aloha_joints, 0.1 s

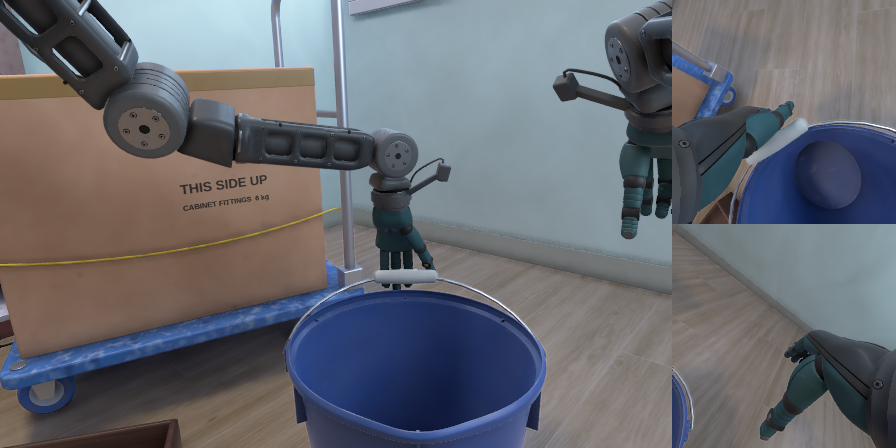R joints 29 38 -41 94 25 -64 38, 603 -238 482, 0 0 -100, 100 0 0, 96, tips 15 -12 123, 21 106 124, 4 106 125, -13 107 122. L joints 34 7 -45 57 26 -79 71, 530 65 334, -44 -36 -82, -65 -50 57, 0, tips 65 -96 80, 23 -81 105, 4 -84 111, -13 -79 106. Torso joints 22. Camera -40 -349 645, 68 68 -27, 69 -72 -5
[0.599, 0.120, -0.790, 1.001, 0.458, -1.376, 1.240, 0.00, 0.065, -0.096, 0.080, 0.023, -0.081, 0.105, 0.004, -0.084, 0.111, -0.013, -0.079, 0.106, 0.515, 0.655, -0.707, 1.634, 0.431, -1.114, 0.663, 1.00, 0.015, -0.012, 0.123, 0.021, 0.106, 0.124, 0.004, 0.106, 0.125, -0.013, 0.107, 0.122, 0.022]

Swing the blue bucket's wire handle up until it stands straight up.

[0.573, 0.161, -0.787, 1.193, 0.440, -1.507, 1.302, 0.00, 0.064, -0.096, 0.079, 0.023, -0.081, 0.106, 0.004, -0.084, 0.111, -0.013, -0.079, 0.106, 0.514, 0.655, -0.707, 1.634, 0.431, -1.114, 0.663, 1.00, 0.015, -0.012, 0.123, 0.021, 0.106, 0.124, 0.004, 0.106, 0.125, -0.013, 0.107, 0.122, 0.022]
